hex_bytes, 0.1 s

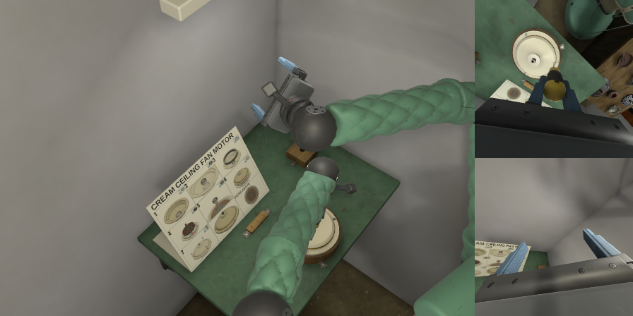R 39 775 782, -36 31 88, 52 -72 46, 110. L 176 1256 729, 0 100 0, -23 0 -97, 31. Camera 2392, -4 80 60, 100 4 0

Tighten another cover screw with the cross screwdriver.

7F780B7FC8008008000007DB83387B8077F560ED1C
